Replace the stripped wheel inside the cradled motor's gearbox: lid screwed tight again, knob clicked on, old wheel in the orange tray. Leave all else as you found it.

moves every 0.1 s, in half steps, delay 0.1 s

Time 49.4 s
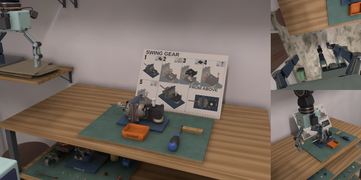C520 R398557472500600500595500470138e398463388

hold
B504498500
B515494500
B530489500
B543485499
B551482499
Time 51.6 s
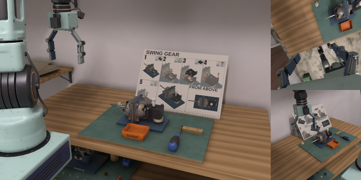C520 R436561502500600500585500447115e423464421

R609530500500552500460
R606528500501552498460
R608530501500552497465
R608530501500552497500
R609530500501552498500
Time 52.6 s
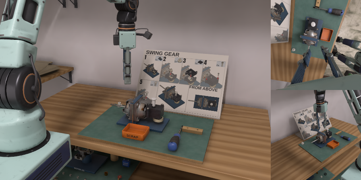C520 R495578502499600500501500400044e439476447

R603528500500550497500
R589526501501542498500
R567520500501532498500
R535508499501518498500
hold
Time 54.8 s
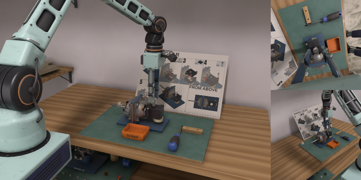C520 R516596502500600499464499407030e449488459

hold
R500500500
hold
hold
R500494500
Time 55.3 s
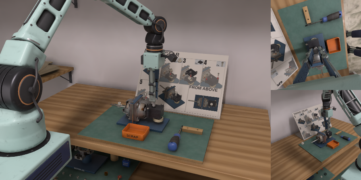C520 R516596502500600499464499407020e449489459

R500470500
R500446500
R500454500
R500486500
hold
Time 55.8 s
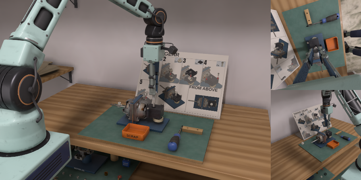C520 R516588502500600500464500407020e448486456

hold
hold
hold
R521506482
R543514463
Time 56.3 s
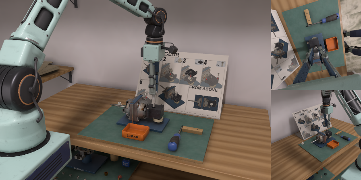C520 R516588501500600499464499407020e449486456

R559526448
R566534443
R566540443
R566548443
R562548445
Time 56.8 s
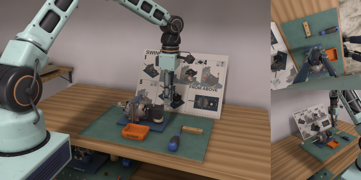C520 R533597487500600499464499407020e462491455

R563548443
R563548443
R562548445
R548548457
R535550469
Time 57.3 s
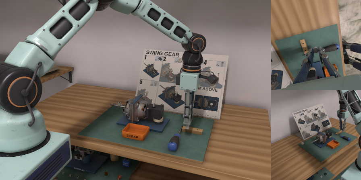C520 R550610472500600499464499407020e476500452

R519542485
R505530494
R500516500
hold
hold
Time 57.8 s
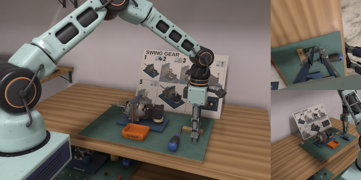C520 R553619469500600500464500407020e479504452

R500500500
hold
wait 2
R500500500500500500521
hold
hold
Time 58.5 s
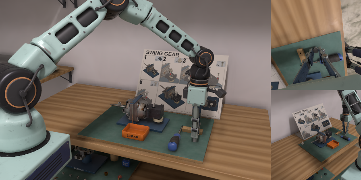C520 R553619469500600500464500407026e479504452

hold
hold
hold
R500492500
R498468499500502500500
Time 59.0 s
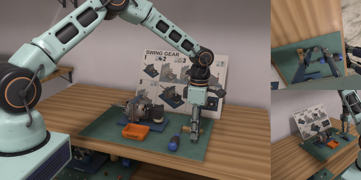C520 R553618469500600500464500407042e479504452

R494454495507512498500
R482460490520534496500
R473476482531552495500
R469490478537560498500
R467498477540562500500
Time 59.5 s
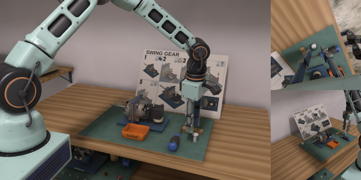C520 R548610466506598519435518426042e473490443

R467500477541562504500
R466500475543562508500
R467500477543558514500
R467502477545556518500
R469500478547554520500e518494446
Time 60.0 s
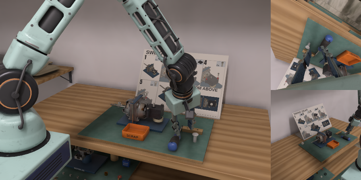C520 R539610460517585550406529484042e474481423

R467500479548552524500
R467500479551548526500
R472506481546542524500
R481520486534528519500
R488526492519516511500
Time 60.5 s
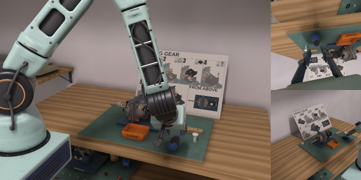C520 R531611454527564572405504531042e483485413

R495516496508508507500
hold
hold
hold
R500520506500498500500
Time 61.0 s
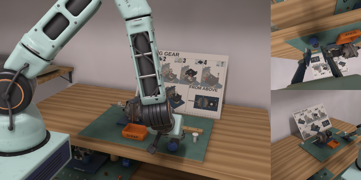C520 R530613454527562573406501534042e485487412

R501540508
R500548506
R499540502
R500522500
R501508498
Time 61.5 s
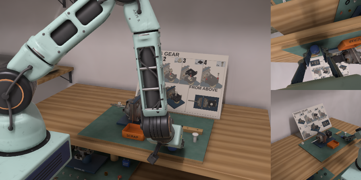C520 R531623455527562574406500534042e492495413

hold
hold
R500500500500500500460
hold
hold
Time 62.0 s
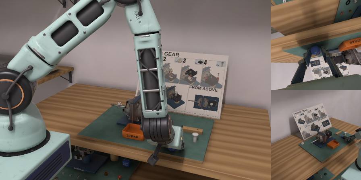C520 R531623455527562574406501534033e492495413

hold
hold
hold
R499496502498500499500
R499472504493498499500
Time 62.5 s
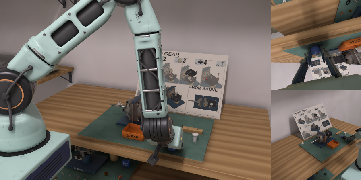C520 R530623455527562573406501534032e492495414

R496446510483494498500
R493436517466488499500
R489438522456486499500
R490440523452486498500
R492444522454486497500
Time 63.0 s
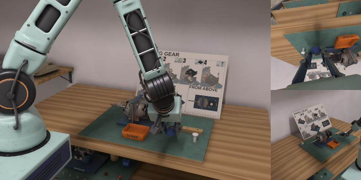C520 R528608459521583552403511522032e468476419

R496444523456486496500e414470544
R496446523457486494500
R493448526456486496500
R492448525454486497500
R490446523452484498500
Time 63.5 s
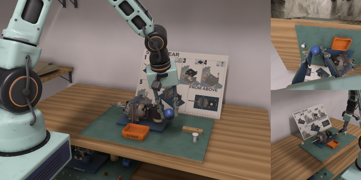C520 R526593466520597517402520502032e447471433

R489444522449484498500
R489446522446484498500
R489456522446484504500
R489466522447486506500
R489478522447484509500
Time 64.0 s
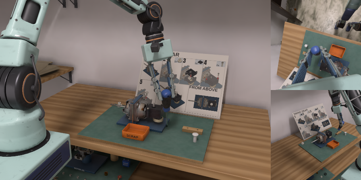C520 R524580472520594473404514478032e438480452

R489494519453486512500
R491516513464490511500
R493526508478494507500
hold
R498504499499500502500
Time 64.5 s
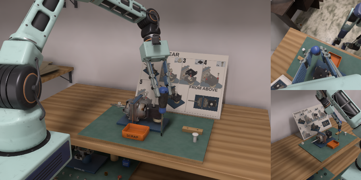C520 R522582475517584449405500468032e441492466

hold
hold
R499510502
R500516500
R500510500510500504500
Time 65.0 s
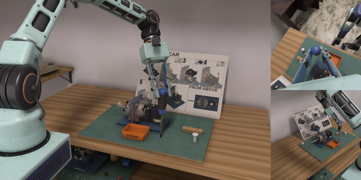C520 R522583475517584449405500468032e441493466

R502510501523500507500
R500510500535500512500
R499512502541498514500
R497512503539498516500
R495512503541500517500
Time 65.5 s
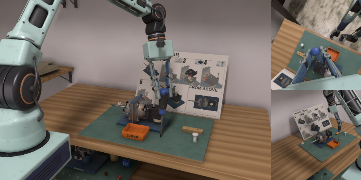C520 R523582475510596476405502468032e444482453

R494514500540500519500
R496514499538500517500
R497514500524500513500
R496514502510500506500
hold
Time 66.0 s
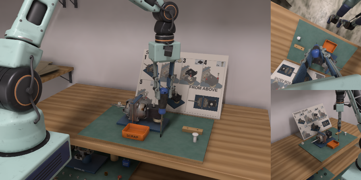C520 R522583475501600501405501468031e449476442

hold
R496486505500502503500
R492460512500508503500
R486436525502518501500
R477430536500528500500
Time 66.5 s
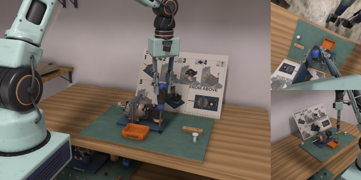C520 R521575477500600501403500475031e447475441

R475430544497534500500
R475434544499534502500
R475442544500534500500
R476452543498534499500
R476466543497532497500
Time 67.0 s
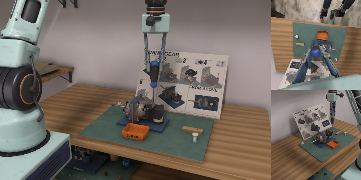C520 R514558489501600500400501507031e441474442

R477480541497532497500
R482502532498524499500
R490520518498514499500
R496518507
hold
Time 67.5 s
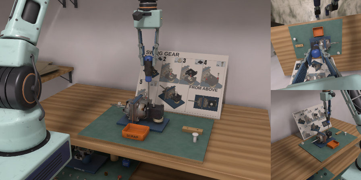C520 R510559496502600497403503525031e438476447

R500500500
hold
hold
R500504500502502501500
R498510499
R498516499
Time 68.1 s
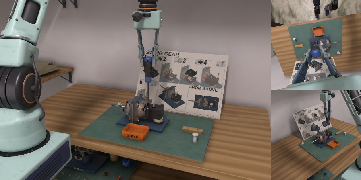C520 R510559496502600498403502526031e438476447

R500518500
R500512500
hold
hold
R502510501500450500500
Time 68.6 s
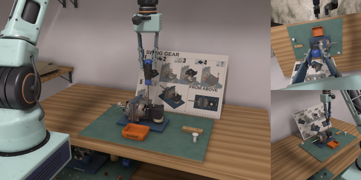C520 R510561496502600498403502526031e438476447

R503510500499402502500
R503512500499384502500
R503512500499382502500
R502512501499382502500
R503512503499382502500
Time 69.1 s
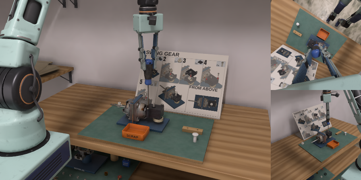C520 R510561496503600500420502440031e442474442

R503512503499384502500
R500512503499382502500
R500512503499382502500
R500512503499382502500
R500512503499382502500
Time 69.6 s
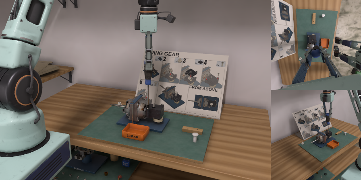C520 R510561497502600501515501401031e447473438

R499512502499382502500
R499514502499382502500
R499514502499382502500
R499514502499382502500
R497514500499382502500
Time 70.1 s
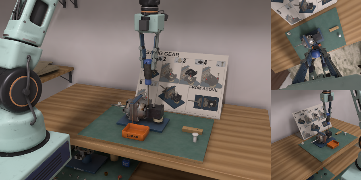C520 R510561497500600501595501469031e451473435

R497514500499382502500
R497514500499380502500
R497514500499380502500
R498514499499382502500
R498514499499384502500
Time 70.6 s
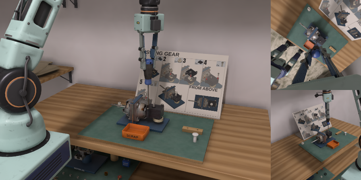C520 R509561497499600499571501570031e455474433

R498512499499388502500
R498504499499430502500
R501494498500482503500
R500490500502544501500
R500486500500590500500
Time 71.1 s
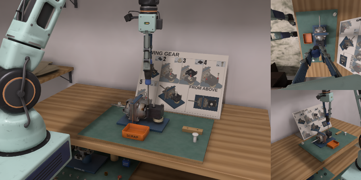C520 R509560497499600498523502597031e456474431

R502488501500610500500
R503490503500616500500
R503494503500618500500
R502496501500616500500
R503500500498616499500
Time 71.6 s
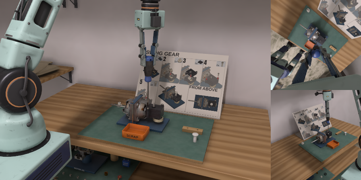C520 R510558498498600500596502529031e452473434

R504500498498616499500
R501500498501616498500
R501500498501616498500
R501498498501616498500
R501500498500616500500
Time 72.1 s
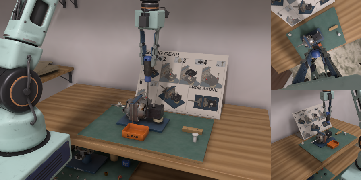C520 R510558497500600501570501429031e448473436

R501500496500618500500
R500500497501616498500
R500498497501614498500
R500498497500616500500
R498502499500616500500
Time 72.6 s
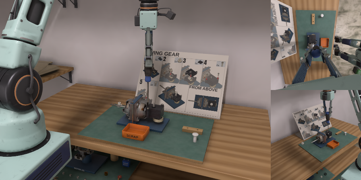C520 R510558496502600501469501405031e444473439

R498506499500618500500
R497508497501618498500
R498506499501614498500
R497506500501616498500
R497508500500610500500
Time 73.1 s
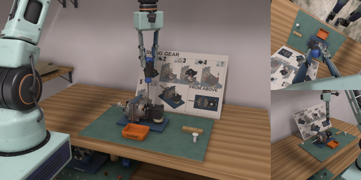C520 R510559496502600499401502483031e440474443

R497514500500570500500
R500518500
hold
hold
R502512501
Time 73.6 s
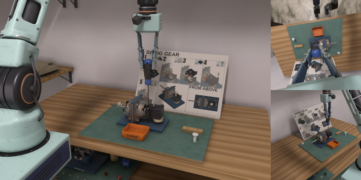C520 R509561496502600498403502525031e440475445

hold
R502512501498492499500
R502510501498452499500
R503510500499408502500
R504510498499384502500
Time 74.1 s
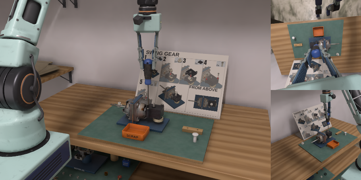C520 R509561496502600498400502502031e441475444

R503510500499380502500
R503510503499382502500
R503510503499382502500
R502510501499382502500
R502510501500378500500
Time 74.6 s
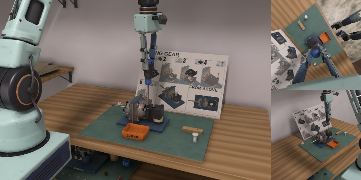C520 R510561496502600500452501412031e445473439

R500510503499382502500
R500512503499380502500
R500512503499380502500
R499512502499380502500
R499512502499380502500
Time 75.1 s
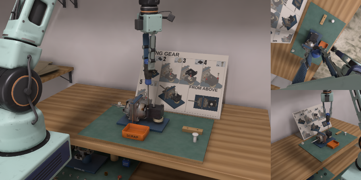C520 R510561497501600501556501417031e449473436

R499512502499382502500
R497512503499380502500
R496512502499380502500
R497512500499380502500
R497512500499380502500
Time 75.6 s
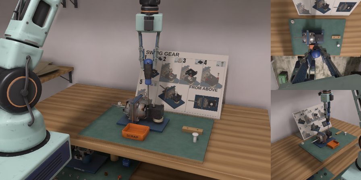C520 R510561497500600500599500512031e453473433

R498512499499382502500
R497512497499382502500
R497512497499380502500
R498510499499390502500
R500502497499430502500
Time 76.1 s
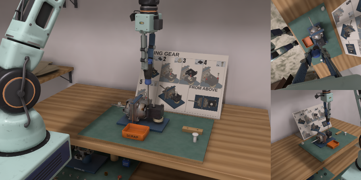C520 R509561497500600499537501593031e456474431

R501494498500478503500
R500488500499542502500
R499486502500590500500
R500488503501610498500
R502488501501618498500
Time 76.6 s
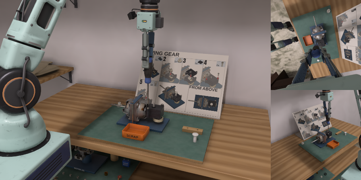C520 R509559497499600499558502582031e455473432

R504492501500616500500
R504498501500616500500
R503500500500614500500
R501500498500616500500
R501500498500618500500
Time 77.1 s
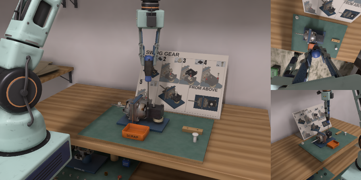C520 R510557497499600501599501487031e452473434

R503500500501618498500
R503498500501616498500
R501498498500618500500
R500500497500618500500
R500500497498616499500
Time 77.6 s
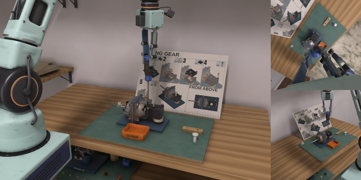C520 R511557497501600501533501406031e447473436

R498498496500616500500
R500500497501614498500
R500502497501616498500
R498506499500616500500
R497508497500618500500
